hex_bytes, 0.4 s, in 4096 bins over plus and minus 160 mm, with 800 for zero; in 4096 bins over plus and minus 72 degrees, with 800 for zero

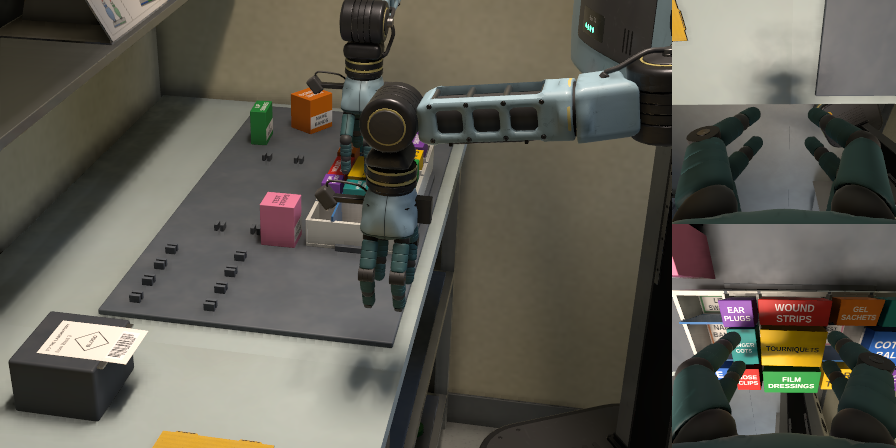R 46 699 1659, 0 100 0, 18 0 98, 90, tips 19 -53 131, 19 53 131, -19 53 131, -19 -53 131. L 67 675 1186, 0 100 0, 22 0 98, 49, tips 19 33 131, 19 -32 131, -19 -32 131, -19 32 131. Base. Camera 810, 0 45 89, 100 0 0

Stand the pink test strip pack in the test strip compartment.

B3341F7F78007FD80D2EA80080080080080080080080080080080D80180080080080080080090C800800800800800800800800800800800800800800800
